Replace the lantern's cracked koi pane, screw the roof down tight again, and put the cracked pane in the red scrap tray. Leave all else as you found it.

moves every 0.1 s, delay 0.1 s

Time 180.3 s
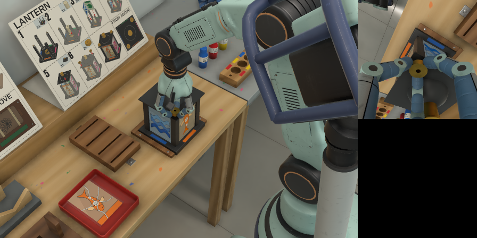C548 R498732464500600500426500568019t500484646i516509645m484510646e548617415

R499501501500553500500
R499501501500555500500i481493490
R500501501500554500500
R500501501500555500500
R500501501500553500500
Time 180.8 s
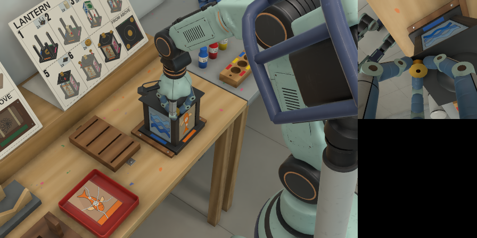C548 R498732464500600500521500598019t500484646i516509645m484510646e547617415

R500501501500553500500
R500501501501554500500
R500501501501555500500
R501501501500554500500
R501501501500554500500
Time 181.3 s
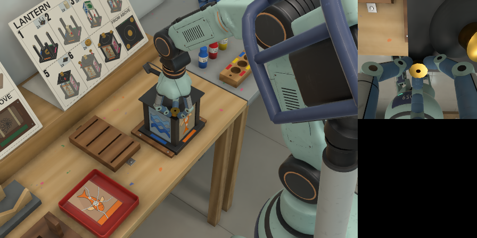C548 R498732464500600500595500532019t500484646i516510645m484510646e547617415

R501501501500553500500
R501501500500545500500
R501501500500535500500
R501501500500519500500
R501501500500506500500
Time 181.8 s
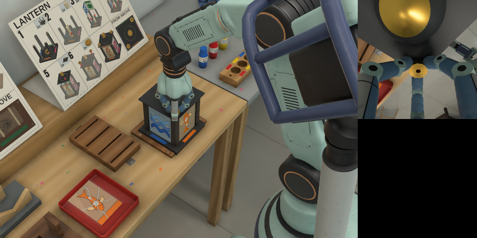C548 R498732464500600500585500447019t500484646i516510645m484509646e547617416

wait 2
Rt500507497i490496496m510494495
Rt500499500i499500500m501500500
Rt500498500i502501500m498501500
R500501500500496500500t500496500i503502500m497502500
R500501500500485500500t500496500i504502500m497502500
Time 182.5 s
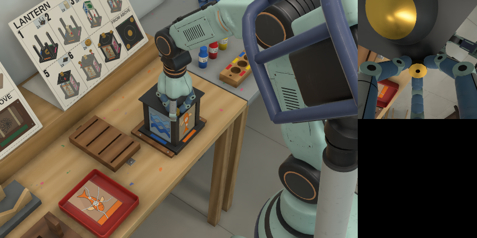C548 R498732464500600500582500443023t500481646i517510646m482510646e547617416

R500500500500473500500i503502500
R500499500500460500500t500497500
R500498500500450500500t500497500
R500499500500446500500i501500501m499501500
R500499500500446500500i502500501
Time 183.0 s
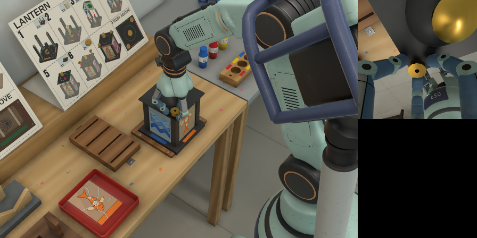C548 R498731464500600500600500508032t500476646i520512646m479512646e547617416

R500499500500445500500
R500499500500445500500
R500500500500444500500
R500500500500445500500
R500500500500446500500
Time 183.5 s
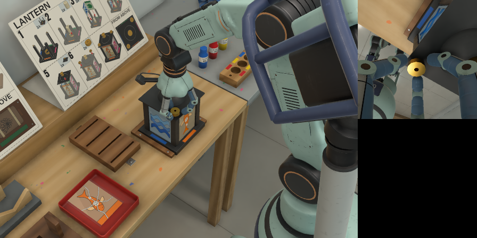C548 R498731464500600500542500591034t500475646i522512646m478513646e548617415

R500500500500446500500t500499500
R500500500500446500500
R500499500500445500500
R500499500500446499500
R500500500500446499500
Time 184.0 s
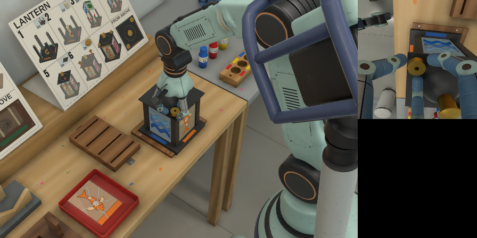C548 R498731464500600500435500576034t500474646i522512646m478513646e548617415

R500500500500445500500
R500500500500446500500
R500500500500445499500
R500500500500445499500
R500500500500445500500
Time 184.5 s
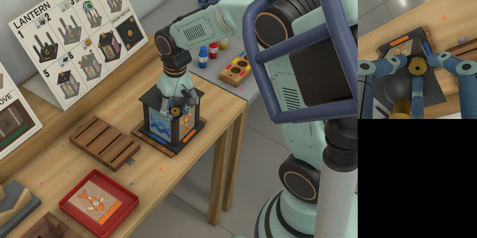C548 R498731464500600500400500492034t500474646i522512646m478513646e548617415

R500500499500446500500
R500500499500445500500
R500500500500445500500
R500500500500445500500
R500500500500445499500
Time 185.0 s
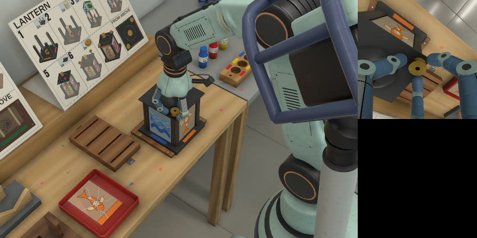C548 R498731464500600500466500406034t500474646i522512646m478513646e548617415

R500500500500446499500
R500501500500448500500
R501501500500454500500
R501500500500465500500
R500500500500481500500
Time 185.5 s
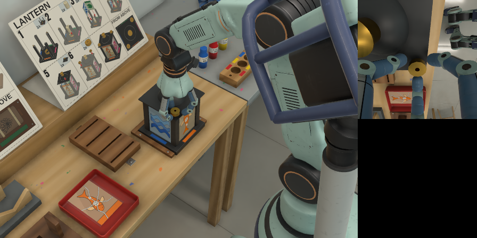C548 R498731464500600500552500415034t500474646i522512646m478513646e548617415

R500500500500494500500
hold
hold
Rt500504500i496498500m503498500
hold
R500500500500501500500t500504500i496498500m503498500
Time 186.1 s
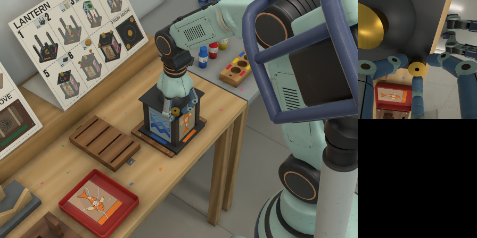C548 R498731464500600500557500418031t500476646i520511647m480512646e548617415

Rt500504500i496498500m503498500
Rt500504500i496498500m503498500
R500500500500503500500t500504500i496498500m503498500
R500500500500514500500t500502499i496498498m503498499
R500500500500527500500t500508497i489494494m511494495
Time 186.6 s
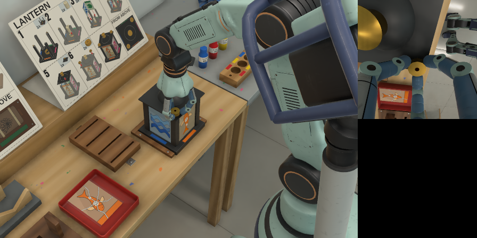C548 R498731464500600500552500415023t500481647i516509647m482511647e548617415

R500500500500539500500t500513493i482490489m518489490
R500500500500550500500t500515492i480489488m519488488
R500500500500555500500
R500500500500554500500t500514493m517488489
R500499500500554500500
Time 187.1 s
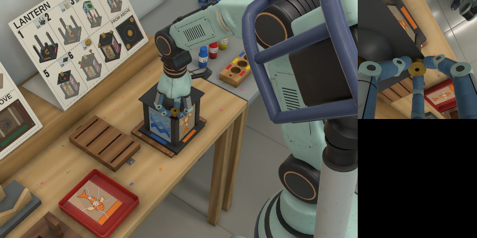C548 R498731464500600500470500405020t500482646i515509646m485511646e548617415

R500499501500554500500
R500500501500555500500
R500499500500555500500
R500499501500555500500
R500500501500555500500m516487489
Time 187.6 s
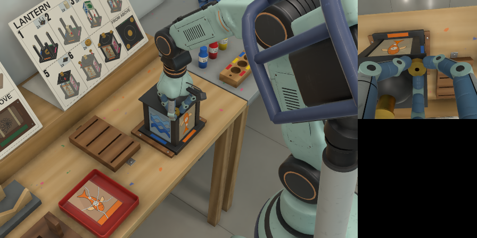C548 R498731464500600500402500478020t500482646i515509646m485511646e548617415

R500499500501554500500
R500499500501555500500
R500500501500555500500
R501499501500555500500
R501499500500556500500
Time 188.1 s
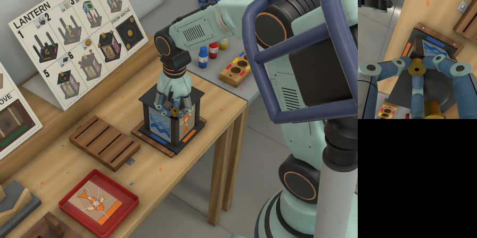C548 R498731464500600500440500580020t500482646i515508646m485510645e547617415

R501500500500554501500
R501499500500555501500
R500499500500555500500
R500500500500554500500m515487490
R500499500500555500500
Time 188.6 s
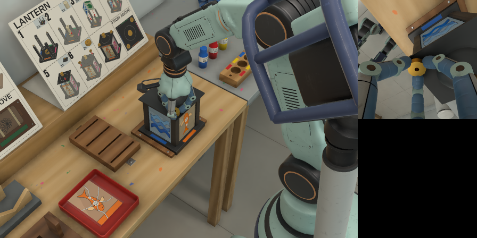C548 R498731464500600500529500596019t500482646i515508646m484510645e548617415

R500499500500555500500
R500500499500556500500
R500499499500555500500
R500499499500554500500i483489489m517487490
R500499499500555500500
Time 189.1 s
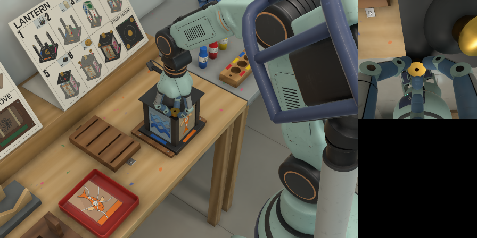C548 R498731464500600500599500513020t500482646i514509646m484509646e548617415

R499499499500554500500
R499499500500546500500
R499499500500535500500
R499500500500520500500
R499499500500506500500
